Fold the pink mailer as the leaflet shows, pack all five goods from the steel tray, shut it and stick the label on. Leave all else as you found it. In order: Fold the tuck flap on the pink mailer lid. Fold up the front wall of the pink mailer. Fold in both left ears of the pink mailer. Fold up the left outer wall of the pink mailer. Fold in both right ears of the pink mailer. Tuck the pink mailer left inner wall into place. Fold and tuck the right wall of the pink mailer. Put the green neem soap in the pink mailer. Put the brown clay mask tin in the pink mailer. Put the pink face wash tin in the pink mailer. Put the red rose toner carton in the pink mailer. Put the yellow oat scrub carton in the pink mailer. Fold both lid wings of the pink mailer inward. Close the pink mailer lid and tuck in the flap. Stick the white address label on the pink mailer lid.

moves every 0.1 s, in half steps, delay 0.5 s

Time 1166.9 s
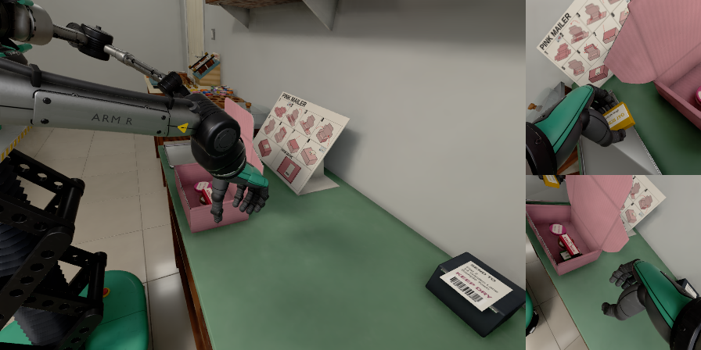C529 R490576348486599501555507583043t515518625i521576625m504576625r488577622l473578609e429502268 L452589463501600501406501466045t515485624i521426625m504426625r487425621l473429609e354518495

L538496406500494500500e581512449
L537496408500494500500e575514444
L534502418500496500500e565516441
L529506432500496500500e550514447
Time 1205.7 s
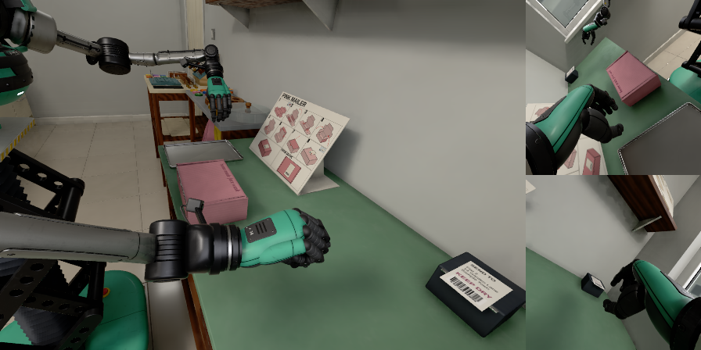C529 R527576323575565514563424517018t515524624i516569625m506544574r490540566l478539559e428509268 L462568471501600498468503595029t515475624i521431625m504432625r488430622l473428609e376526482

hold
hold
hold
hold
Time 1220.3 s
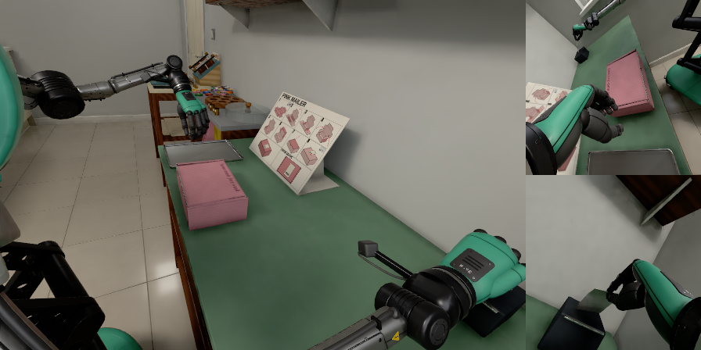C529 R600575326578550538545414522000t515540624i518550625m506544566r490540559l479540553e476573267 L446577447501600499432502573029t515475624i521431625m504432625r488430622l473428609e369547416

Rr500501499
Re496506512
hold
R501500498
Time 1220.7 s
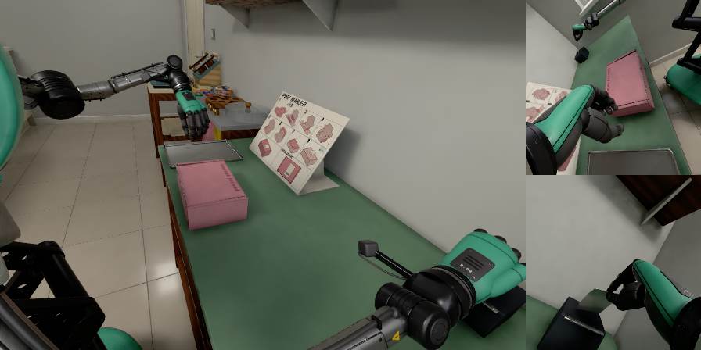C529 R600575326578550538545414522000t515540624i518550625m506545563r490541557l478541552e476573267 L446577447501600499432502573029t515475624i521431625m504432625r488430622l473428609e369547416

hold
R499498502e494506511
R479492512e483512502
R452484527e472512484
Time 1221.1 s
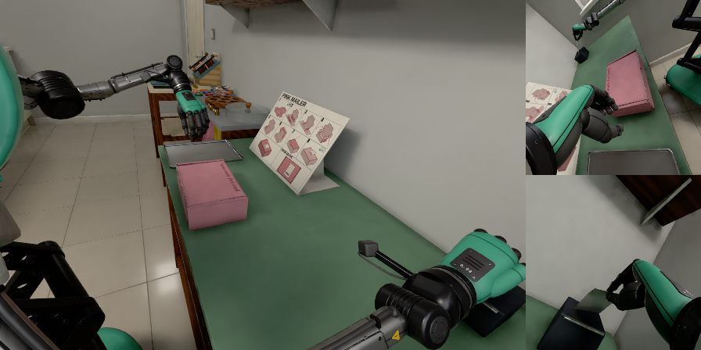C529 R600575326578550538545414522000t515540624i518550625m506545563r490542556l478542551e476574268 L446577447501600499432502573029t515475624i521431625m504432625r488430622l473428609e369547416

R434482538e464512475
R421486548500500500500e459516481
R416492552
R413494555
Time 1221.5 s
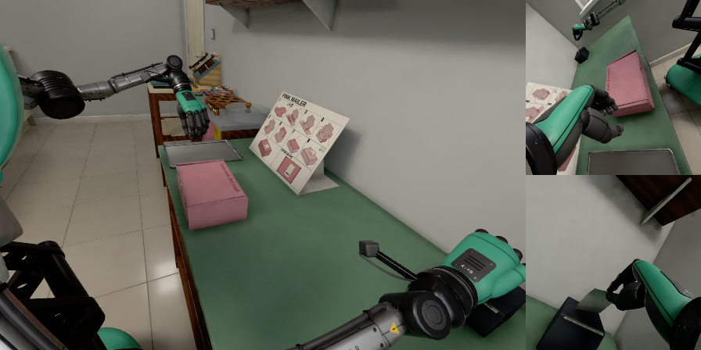C529 R600575326578550538545414522000t515540624i518550625m506545563r490542556l478542551e476574269 L446577447501600499432502573029t515475624i521431625m504432625r488430622l473428609e369547416

R409500557498502499500
R408500559
R408500559500500500500e440520523
R408500559e452512511
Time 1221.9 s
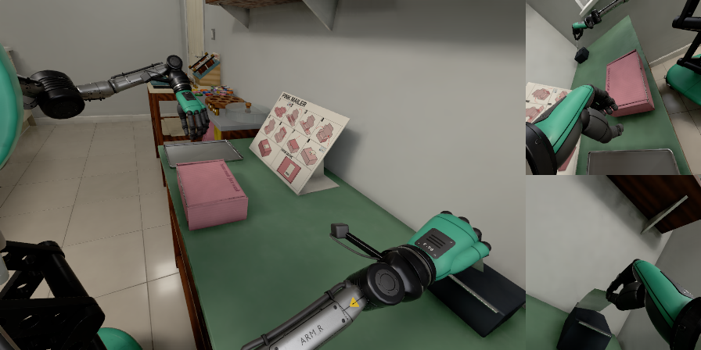C529 R585572334578550537545413521000t515540624i518550625m506545563r490542556l478542551e466578265 L446577447501600499432502573029t515475624i521431625m504432625r488430622l473428609e369547416

R408500559e462508504
R408500559500500500500e474504498
R409498557e490500490
R409498557e498498493
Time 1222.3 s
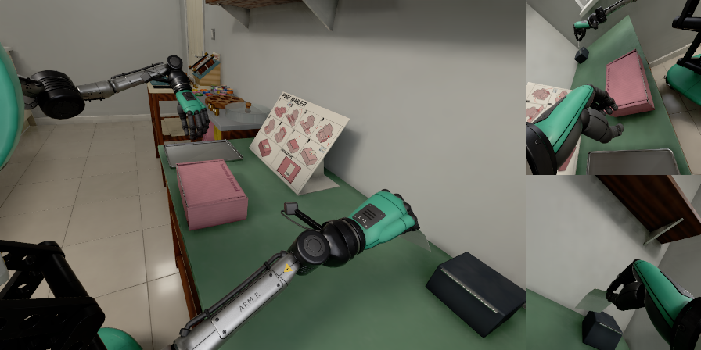C529 R565571347579550536545413521000t515540624i518550625m506545563r490542556l478542551e452583269 L446577447501600499432502573029t515475624i521431625m504432625r488430622l473428609e369547416

R408500559500500500500t504516494r499501499e499500502
R408502559e495502514
R408500559e498504519
R408498559500500500500e510504523
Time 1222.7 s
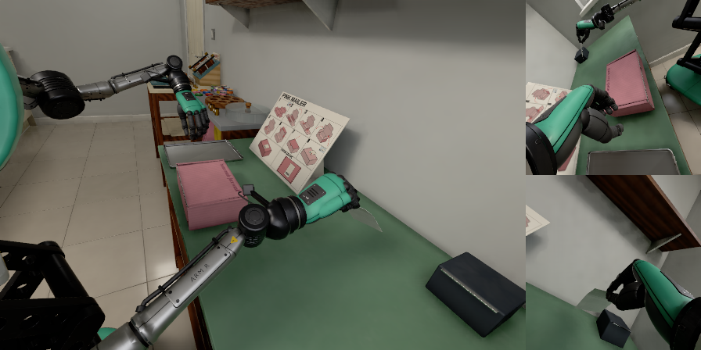C529 R547571358579550536546413521000t515540624i518550625m506545563r490542556l478542551e447584269 L446577447501600499432502573029t515475624i521431625m504432625r488430622l473428609e369547416

R409500557e513504530
R409500557500500500500e511504538
R409500557e513502545
R408500559500500500500e523500552
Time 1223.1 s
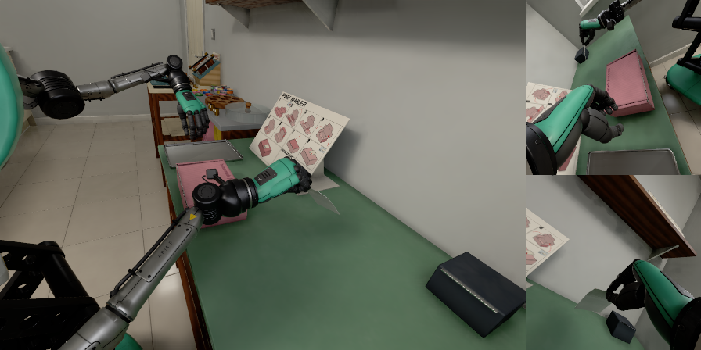C529 R527571370579550536546413521000t516540624i518550625m506545563r490543556l478542551e445584270 L446577447501600499432502573029t515475624i521431625m504432625r488430622l473428609e369547416

R408500559e529496562
R409500557e525494569
R413500555499502502500e504494571
R417502553
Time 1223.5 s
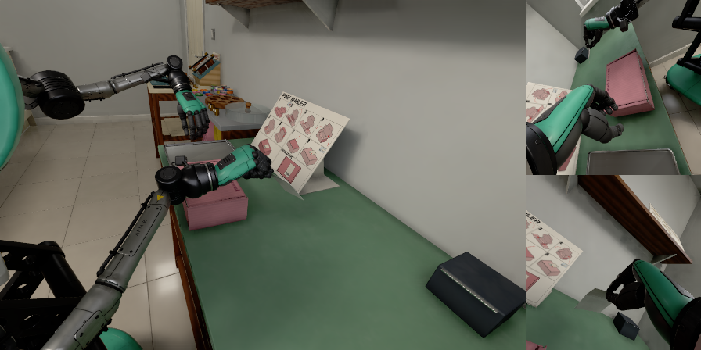C529 R504571384579550536546413520000t516540624i518550625m506545563r489543556l478542551e448586279 L446577447501600499432502573029t515475624i521431625m504432625r488430622l473428609e369547416

R429504547
R440508540500498500500
R449508537
R454510535e492488544
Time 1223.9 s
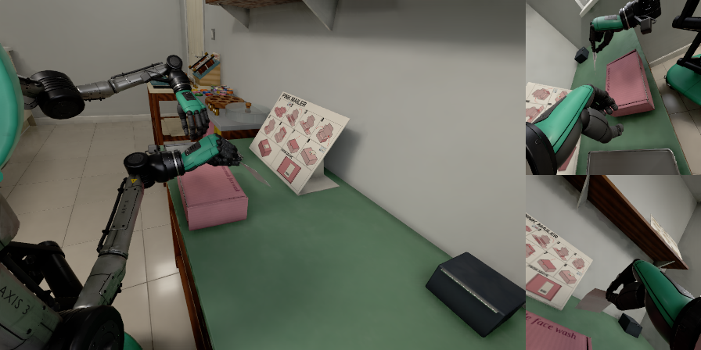C529 R486571395579549535545413520000t516540624i518550625m506545563r489543556l478542551e452585289 L446577447501600499432502573029t515475624i521431625m504432625r488430622l473428609e369547416

R468506523e506488535
R487502510e506494515
hold
hold
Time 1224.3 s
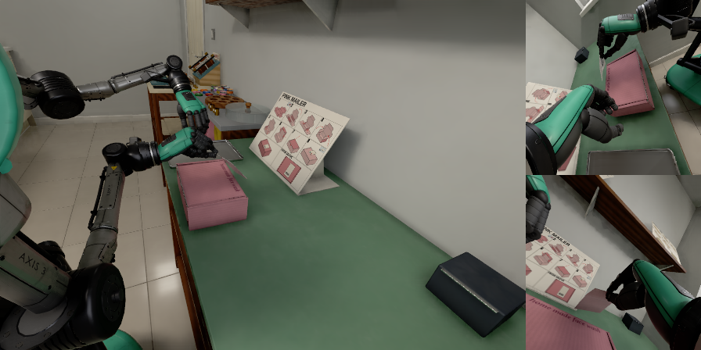C529 R470572405580550534546413520000t516540624i518550625m506545563r489543556l478542551e445584302 L446577447501600499432502573029t515475624i521431625m504432625r488430622l473428609e369547416

R500500487509508504500e505498504
R500502477518516509500e508496509
R500504473521518508500e510494513
R501504476521516508500e509494512
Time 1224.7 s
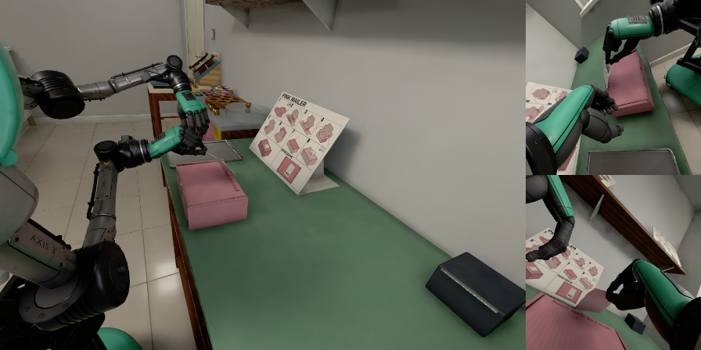C529 R463573410579550535546413520000t516540624i518550625m506545563r489543556l478542551e445582308 L446577447501600499432502573029t515475624i521431625m504432625r488430622l473428609e369547416

R501500486514510505500e506496509
Rt505516494
hold
hold
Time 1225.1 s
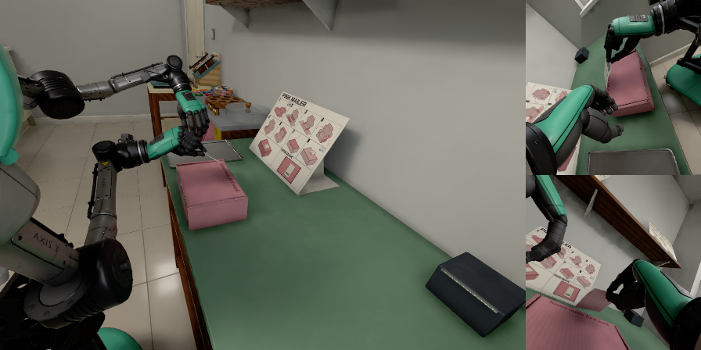C529 R463574408580550534549414511000t516540624i518550625m506545563r489543556l478542551e446581309 L446577447501600499432502573029t515475624i521431625m504432625r488430622l473428609e369547416

R495512496500502500500e508498503 L518500483
R492526494e514496505 L534502468
R490534493e508498503 L542504461500502500500
R488538493e502498501 L542504461
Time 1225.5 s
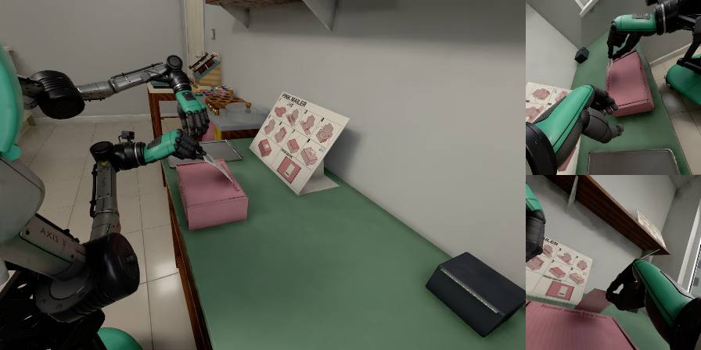C529 R464574404580550533553415499000t516540624i518550625m506545563r489543556l478542551e447581311 L446577447501600499432502573029t515475624i521431625m504432625r488430622l473428609e369547416

R486540492e499500502 L541504463
R488538493e500500503 L539504465
R488538496e498500503 L539504465500500500500
R490534497e498498506 L541504463500502500500
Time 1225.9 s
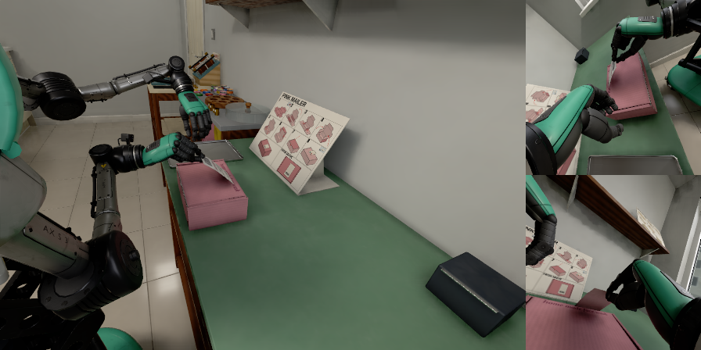C529 R462578403581550532553415498000t516540624i518550625m506545563r489543556l478542551e449580312 L450578443501600499432502573029t515475624i521431625m504432625r488430622l473428609e372548415

R495520496e501498506 L541504463
L541502463
L541502463
L536502465500502500500
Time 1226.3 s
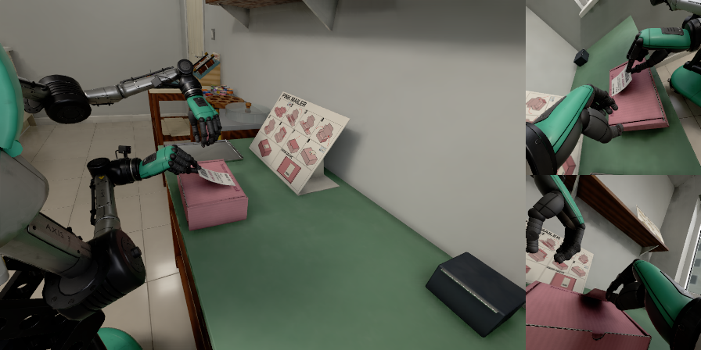C529 R459587402581550532553415498000t516540624i518550625m506545563r489543556l478542551e449580312 L459579435501600499433502574029t515475624i521431625m504432625r488430622l473428609e378549412

L522502477
hold
L500500500
hold
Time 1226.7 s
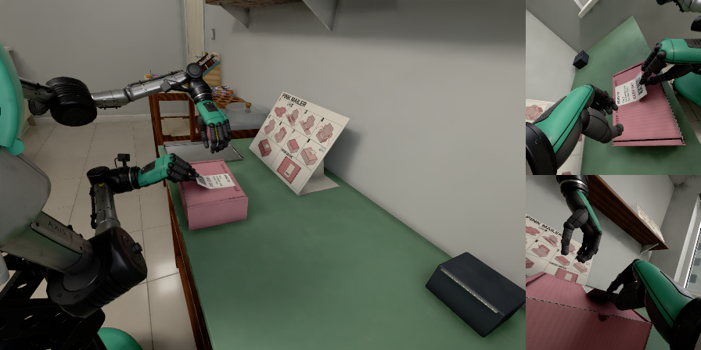C529 R459591402581550532553415498000t516540624i518550625m506545563r489543556l478542551e449580313 L467580428501600499433502574029t515475624i521431625m504432625r488430622l473428609e382549410

L501500496
R498500499 L507508480
R494500498e505496506 L514518465
Re507496508 L517522458
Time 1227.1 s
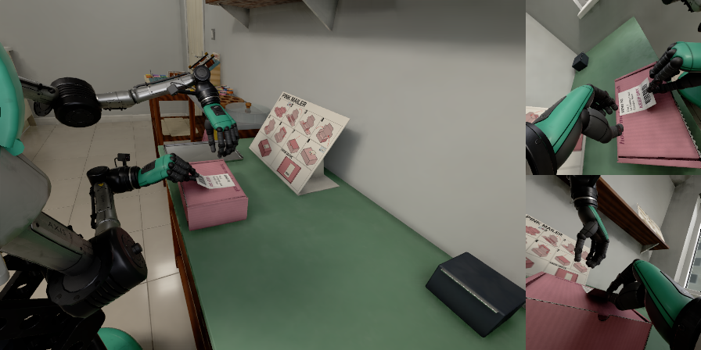C529 R459590402580550532553415499000t516540624i518550625m506545563r489543556l478542551e449580313 L472580423501600499434501575029t515475624i521431625m504432625r488430622l473428609e386548408

R495498496 L517520458
R492498497 L514522458
R492498497 L515520461
L509512474
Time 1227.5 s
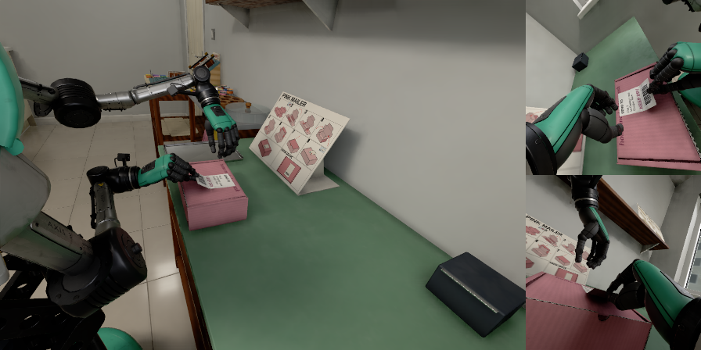C529 R458591401580550532553415499000t516540624i518550625m506545563r489543556l478542551e449580313 L473581421501600499434502575029t515475624i521431625m504432625r488430622l473428609e386550407

L504502491
hold
hold
hold
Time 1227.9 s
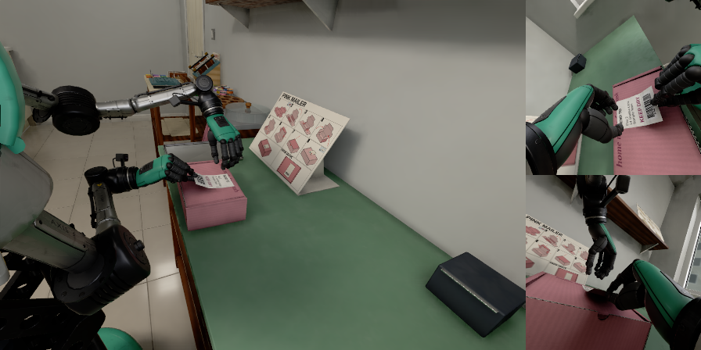C529 R457590401580550532553415499000t516540624i518550625m506545563r489543556l478542551e450579313 L477586413501600499434501575029t515475624i521431625m504432625r488430622l473428609e387553404

hold
L498520499
R500500500 L500540497
L501544496
